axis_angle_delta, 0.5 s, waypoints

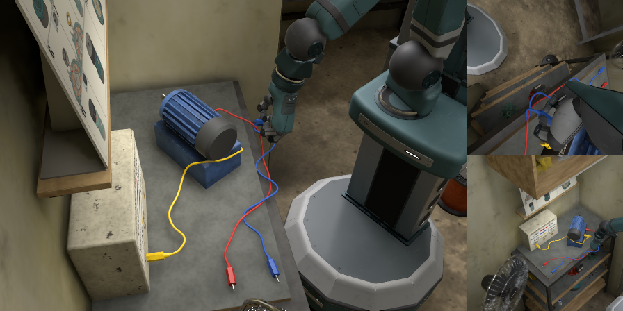R 412 -140 56, 11 -66 -74, 39 72 -58, 2, tips 18 34 107, 19 56 109, 7 45 61. Base. Camera 948 383 781, -44 -50 -74, -75 66 0

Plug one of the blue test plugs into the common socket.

position: 1.3 2.8 -0.5; rotation: -0.16 0.25 0.96 20.7; gripper: 0.0; thumb: 0.0 1.7 -1.2; index: 0.6 -2.2 -1.9; middle: 0.0 0.0 0.1
base: 0.0 0.0 0.0
